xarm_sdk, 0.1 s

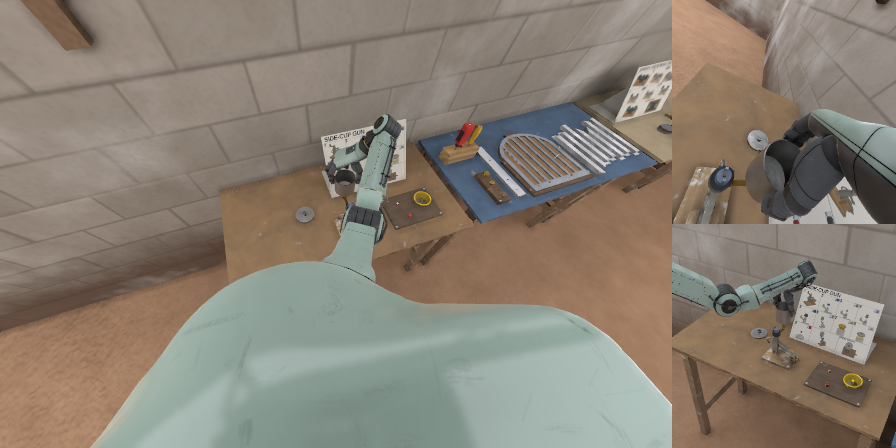R 640 -273 247, 0 0 -100, 46 89 0, 79, tips 19 5 149, 30 104 150, 8 103 150, -13 48 79. Base. Camera 92 -24 942, 46 -18 -87, -36 -93 0
arm.set_servo_cartesian([640.3, -273.1, 247.1, 179.8, -0.1, 152.6])
arm.set_gripper_position(584)
arm.move_thumb(19.4, 5.2, 148.6)
arm.move_index(30.5, 103.7, 150.1)
arm.move_middle(7.8, 103.3, 149.7)
arm.move_ring(-13.2, 48.1, 79.2)
base.move(0.0, 0.0, 0.0)

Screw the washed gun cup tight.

arm.set_servo_cartesian([640.3, -273.3, 246.9, 179.8, -0.1, 150.6])
arm.set_gripper_position(458)
arm.move_thumb(20.4, 26.2, 148.6)
arm.move_index(30.5, 95.7, 150.1)
arm.move_middle(7.8, 95.3, 148.7)
arm.move_ring(-13.2, 48.1, 75.4)
